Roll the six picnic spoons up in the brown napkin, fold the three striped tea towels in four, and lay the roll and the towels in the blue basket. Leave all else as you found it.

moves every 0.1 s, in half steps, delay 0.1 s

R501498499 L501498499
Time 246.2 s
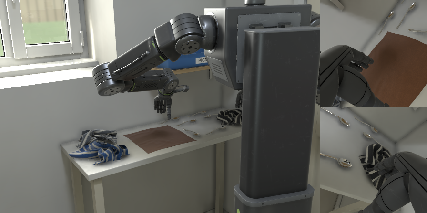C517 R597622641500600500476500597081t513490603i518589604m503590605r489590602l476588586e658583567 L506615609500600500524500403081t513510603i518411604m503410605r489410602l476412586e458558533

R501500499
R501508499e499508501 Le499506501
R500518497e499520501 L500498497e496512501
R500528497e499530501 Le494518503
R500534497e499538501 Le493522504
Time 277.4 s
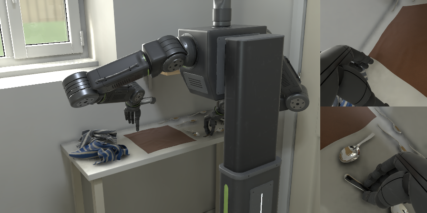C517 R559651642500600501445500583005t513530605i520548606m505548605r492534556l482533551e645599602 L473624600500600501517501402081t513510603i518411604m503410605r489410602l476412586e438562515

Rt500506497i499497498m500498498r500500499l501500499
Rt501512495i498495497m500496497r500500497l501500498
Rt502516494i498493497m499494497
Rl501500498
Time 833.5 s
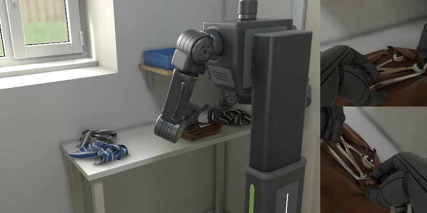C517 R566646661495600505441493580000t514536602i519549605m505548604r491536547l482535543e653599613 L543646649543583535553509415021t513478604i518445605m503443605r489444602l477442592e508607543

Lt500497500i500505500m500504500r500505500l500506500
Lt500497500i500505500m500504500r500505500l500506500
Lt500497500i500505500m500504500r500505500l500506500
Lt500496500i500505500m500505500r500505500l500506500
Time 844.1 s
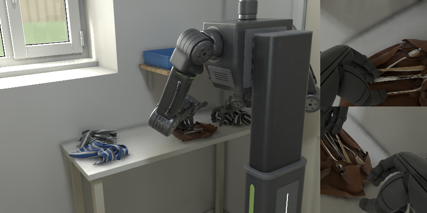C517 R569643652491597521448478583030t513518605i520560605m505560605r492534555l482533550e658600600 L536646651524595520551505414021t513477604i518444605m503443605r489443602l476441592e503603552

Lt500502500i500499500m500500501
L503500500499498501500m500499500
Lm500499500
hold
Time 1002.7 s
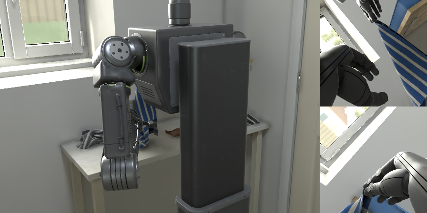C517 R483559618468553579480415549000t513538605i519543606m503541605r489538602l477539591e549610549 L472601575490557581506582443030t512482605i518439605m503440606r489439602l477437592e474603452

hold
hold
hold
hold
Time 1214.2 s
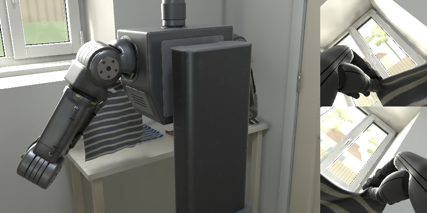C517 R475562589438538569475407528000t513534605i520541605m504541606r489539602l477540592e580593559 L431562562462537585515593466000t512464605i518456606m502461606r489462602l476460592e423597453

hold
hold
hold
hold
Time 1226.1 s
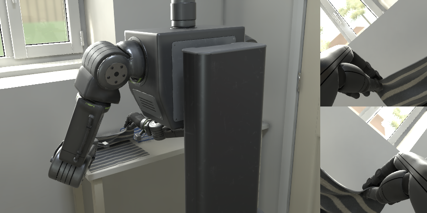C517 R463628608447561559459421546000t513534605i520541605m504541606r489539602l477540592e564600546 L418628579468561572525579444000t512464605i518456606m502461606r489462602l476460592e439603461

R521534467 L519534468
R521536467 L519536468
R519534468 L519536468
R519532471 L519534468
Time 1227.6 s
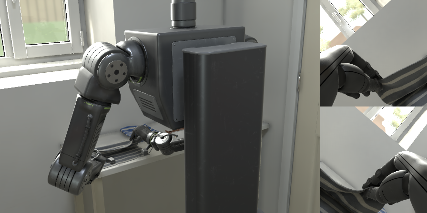C517 R469639598448561559459421546000t513534605i520541605m504541606r489539602l477540592e568602541 L424639570468561572525579444000t512464605i518456606m502461606r489462602l476460592e441604455

L500498500
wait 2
R506506492 L506506492
R510512485 L510512485
R513516479 L513516476
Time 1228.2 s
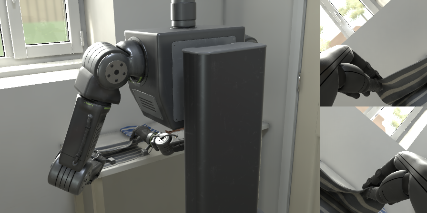C517 R469640598447561559459421546000t513534605i520541605m504541606r489539602l477540592e568602541 L424640570468561572525579444000t512464605i518456606m502461606r489462602l476460592e441604455

R515518478500498500500 L515516475
R515518478 L515518475
R515518478 L515518478499500501500
R513518479 L512518478
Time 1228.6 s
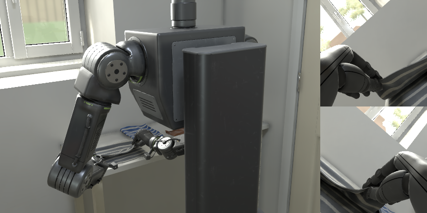C517 R472643594447561558459421545000t513534605i520541605m504541606r489539602l477540592e570603540 L426643566468561572525579444000t512464605i518456606m502461606r489462602l476460592e441604453

R513518479 L513518476
R515516478 L515516475501500501500
R515514478501500501500 L515514475
R515514478 L515514475
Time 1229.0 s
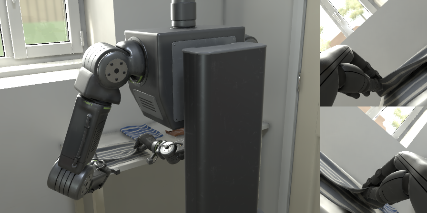C517 R474646591447561558459421545000t513534605i520541605m504541606r489539602l477540592e572603538 L429646562468561572525579444000t512464605i518456606m502461606r489462602l476460592e442605450

R515514478501500501500 L515514475503500500500
hold
R506504492 L506504492
hold
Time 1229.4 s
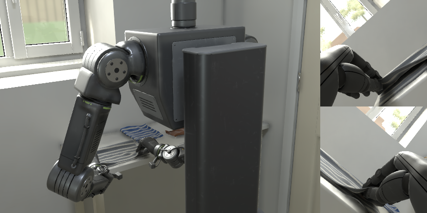C517 R476648588447561559459420545000t513534605i520541605m504541606r489539602l477540592e573604537 L431648559468560573525580445000t512464605i518456606m502461606r489462602l476460592e443605448

hold
R501498499
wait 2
R501500499494500497500 L501502499493500498500
R500502500490502493500 L500504500487500495500
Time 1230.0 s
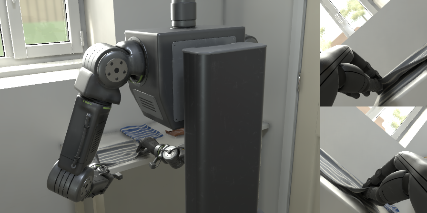C517 R476648588447561559459421545000t513534605i520541605m504541606r489539602l477540592e573604537 L431648559468560573525580445000t512464605i518456606m502461606r489462602l476460592e443605448

R500504500488502490500 L500504500483500494500
R501504499486500488500 L500502500483500494500
R500504497
L500500500494500497500
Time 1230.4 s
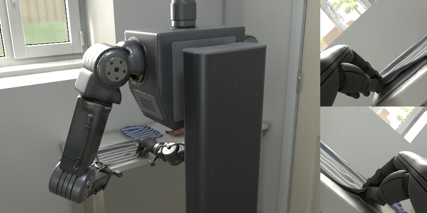C517 R476649588451568554455427551000t513535605i520541605m504541606r489539602l477540592e574604536 L431649559470568567528573438000t512464605i518456606m502461606r489462602l476460592e444605447

R500500497499500499500
R501498499
hold
hold
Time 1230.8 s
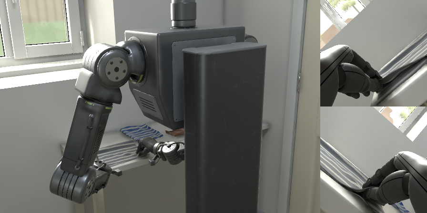C517 R476649588451569553454428552000t513535605i520541605m504541606r489539602l477540592e574604535 L431650559471569566528572437000t512464605i518456606m502461606r489462602l476460592e444605447

hold
R501500499
R500502500
hold
R500502497
R500502497
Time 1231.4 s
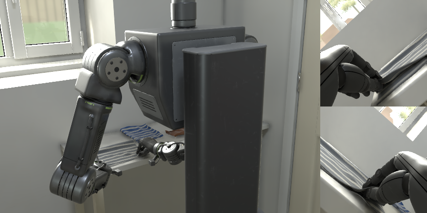C517 R476650588451569553454428552000t513535605i520541605m504541606r489539602l477540592e574604535 L431650559471569566528572437000t512464605i518456606m502461606r489462602l476460592e444605447

R501504499 L501500499
hold
R501502499
R501504499
L500498497
R504504493 L504498493
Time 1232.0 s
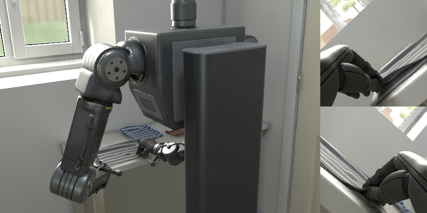C517 R476650588451569553454428552000t513535605i520541605m504541606r489539602l477540592e574604535 L431650559471569566528572437000t512464605i518456606m502461606r489462602l476460592e444605447

R506502489 L506500489
R509502483 L509500486
R510502482 L509500483
R510502482 L510498482
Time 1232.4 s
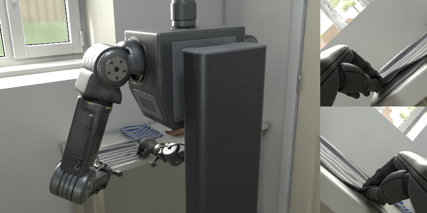C517 R477651587451569554454428552000t513535605i520541605m504541606r489539602l477540592e575604535 L431650557471569566528572437000t512464605i518456606m502460606r489462602l476460592e445605446

R512502483 L509498483
R512502483 L510500485
R510502482 L510500485
R510502482 L512500483
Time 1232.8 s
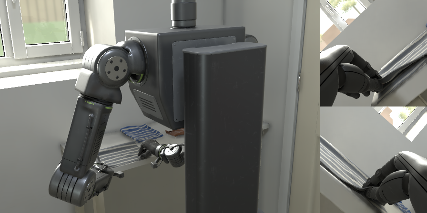C517 R479651584451569554454428551000t513535605i520541605m504541606r489539602l477540592e577604533 L433650555470569566528572437000t512464605i518456606m502461606r489462602l476460592e445605443

R510502482 L510500485
R510502482 L509500483
R509502483 L509500483
R507502487
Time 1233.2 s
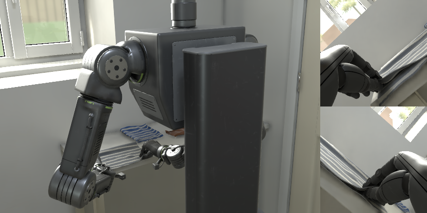C517 R480651581451569553454428552000t513535605i520541605m504541606r489539602l477540592e579604532 L435650552471569566528572437000t512464605i518456606m502460606r489462602l476460592e445605441

hold
hold
hold
R501500499 L501496501t503475490
R500498500t502518493i496490496m500495497r500501500l500501500 L501494501t503481493i499513495m502505497r500499500l500499500
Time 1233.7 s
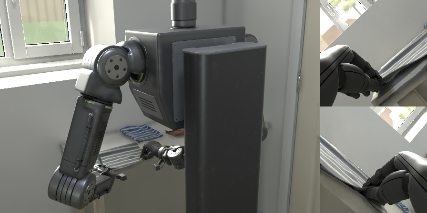C517 R481651580451569553454428552000t513535605i520541605m504541606r489539602l477540592e579604531 L435650551471569566528572437000t512464605i518456606m502460606r489462602l476460592e446605440

R499496501t500504498i497499499m500503499r500507500l499506500 L500492503t502495497i500503498m501498498r500494500l500494500
R499494501t500501499i498501500m500502499r500505500l500503500 L500492503t501499499m501499499r500496500l499494500
R497492503t501494500i500509501m500508500r500506499l500509500 L500492503t500505499i499495500m501493499r500493500l500493500
R499492501t502499500i500507501m500502500r500502500l500503500 L500492503t501500499i499499500m501497500r500498500l501498500
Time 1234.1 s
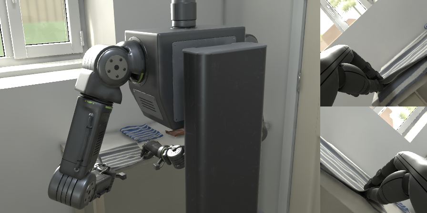C517 R481650580452569553454428552000t511534605i517542605m503544606r489543602l477543592e579604532 L435649551471569566528572437000t512466605i518457606m503459605r489458602l476456592e446605440

R499492501t503494500i500511499m500507500r500507500l500507500 L499492501t502504498i499492498m501491500r500494500l500495500
R500492500t501499500i501506500m500500499r500502501l500502500 Lt502501498i500494498m500498500r500499500l500499500
R506494492t500495500i500506499m500505500r500507500l500506500 L506496492t502506498i500485498m500494500r500494500l500494500
R512496481t500499500i500501500m500501500r500502500l500503500 L512496481t500504500i500494500m500498500
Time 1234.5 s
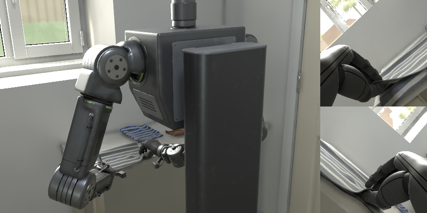C517 R480649581451569553454428552008t513529605i517550606m503549605r489548602l477550592e579604532 L435648552471569566528572437004t513469604i517453604m504451605r489453602l476451592e446605440

R518498472t500494499i500505499m500507500r500507500l500506500 L518498472t499507501i500494501m500493500r500492500l500492500
R518496469t500499500i500500499m500502500r500502500l500502500 L519498468t499506501m500494500r500493500l500494500
R518498469t500495500i500504500m500505500r500505500l500505500 L519498468t500504501l500495500
R518498469t500497500m500502500l500503500 L519498471
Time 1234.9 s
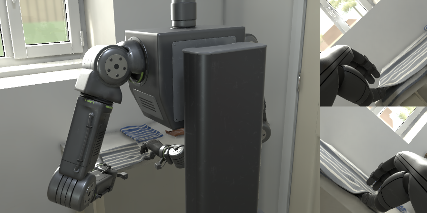C517 R483649577452569553454428552016t513526604i518553605m503554605r489554602l477555592e582604530 L437648548470569566528572437018t513476604i517444605m503446605r489445602l476444592e446604436

R518500469t500497500i500503500m500503500l500503500 L519498471
R519498471 L518498472t500501500
R513498479 L513498479
hold
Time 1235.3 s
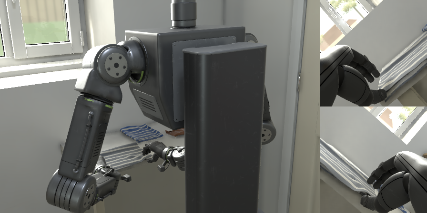C517 R486648572452569553454428552021t513523605i518556605m503557605r489557602l477558592e586603527 L440647543471569566528572437021t513478604i517444605m503444605r489443602l477442592e447604432

hold
hold
hold
hold
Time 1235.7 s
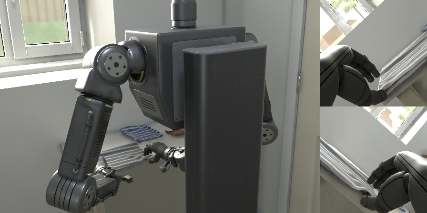C517 R487648571452569553454428552022t513522605i518556605m503557605r489557602l477558592e586603527 L441647542471569566528572437022t513478604i517444605m503444605r489443602l477442592e447603431

R503498497 L503500497
R506498497 L506500497 B502502500
R513500496 L513500496 B504504500
R517500495 L517500495 B506506500
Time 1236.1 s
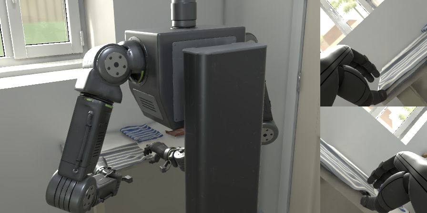C517 R487648571451569553454428552022t513522605i518556605m503557605r489557602l477558592e586603527 L441647542470569566528572437022t513478604i517444605m503444605r489443602l477442592e447603431

R521500494 L521500494 B507507500
R527500491 L527498491 B509509500
R533500491 L533498491 B510510500
R536500491 L536500491 B511511500
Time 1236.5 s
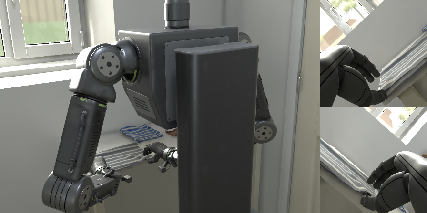C517 R486648571451569553454428552022t513522605i518556605m503557605r489557602l477558592e585602528 L441647542470569566528572437022t513478604i517444605m503444605r489443602l477442592e445604431

R536500491 L536500491 B511511500
R536500491 L536500491 B510511500
R533498491 L534500490 B510510500
R533498491 L533498491 B509509500
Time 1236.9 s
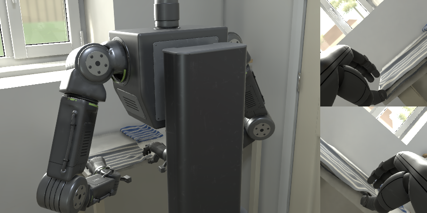C517 R486648571451569553454428552022t513522605i518556605m503557605r489557602l477558592e584599529 L440648542470569566528572437022t513478604i517444605m503444605r489443602l477442592e442604432

R529500492 L529498492 B508507500
R523500495 L523498495 B506506499
R517500495 L517500495 B505505499
R511498495 L511500495
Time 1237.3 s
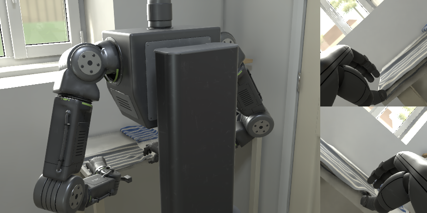C517 R486648571452569553454428552022t513522605i518556605m503557605r489557602l477558592e583597530 L441647542471569566528572437022t513478604i517444605m503444605r489443602l477442592e440605432

hold
hold
hold
hold
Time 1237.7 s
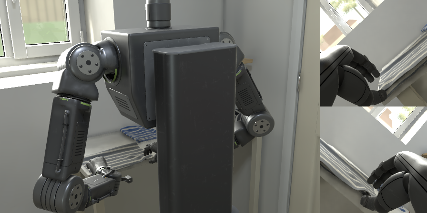C517 R487648571451569553454428552022t513522605i518556605m503557605r489557602l477558592e583597530 L441647542471569566528572437022t513478604i517444605m503444605r489443602l477442592e439605432

hold
R493502484503500503500t500499500i500501500r500501500l500501500 L493476510487506495500t500502500i500497500m500497500r500498500l500497500
R489504471507500504500m500501500 L487452521478514491500t500503500i500496500m500496500r500497500l500496500e485494490
R487506463510500507500r500501500l500501500 L485434531471522489500t500503500r500496500e459490500
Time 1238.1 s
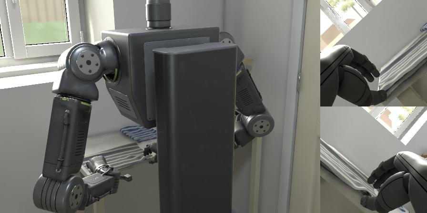C517 R486649570451569554454427551022t513522605i518557605m503557605r489557602l477559592e583597530 L441646543472572563528569433024t513479604i517442605m503442605r489442602l477440592e440605432

R485506464510500507500t500499500 L489434535472528491500
R484506471508500506500 L492448541473532495500
R484506477507500504500t500499500i500501500l500501500 L495462544476534498500t500501500
R485506481507500504500 L496472545476536501500
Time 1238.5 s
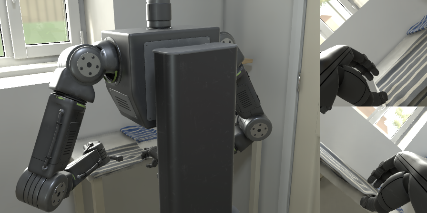C517 R484649564448563558458423547024t513521604i518557605m503558605r489558602l477559592e580599527 L439636549486583554519556419029t512481604i517440605m503440605r489439602l477438592e429602434

R486506483505500506500 L496476545476538501500
R486506485505498506500 L496480545476538501500
R488504487505500506500r500501500 L494480547476538501500
R488504487504500504500 L496480548477538499500
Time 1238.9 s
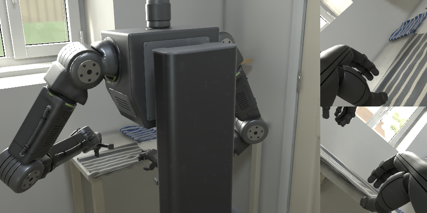C517 R481650562446560560460420544025t512521604i518558605m503558605r489558602l477560592e577601525 L439632557496590544500544410030t512482604i517440605m503440605r489439602l477438592e411596447

R489504486504500504500 L494480549479536501500
R488504484505500506500 L496480548479536501500
R488504484505500506500t500499500m500501500 L496480548477536502500
R488504487507500504500 L497482549476538501500
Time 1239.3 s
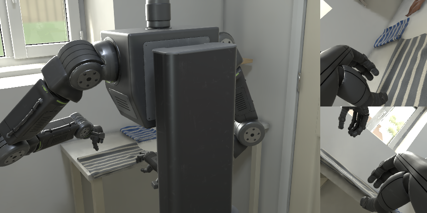C517 R479651559445556562463417542025t512521604i518558605m503558605r489559602l477560592e574603524 L439629565504595532479532408030t512482604i517440605m503440605r489439602l477438592e398585463

R488504487506500503500 L500486552476538501500
R488504487504500504500 L504494554479538504500
R489504488504500504500 L511502555483536508500
R488504490504500504500 L515510557484538509500
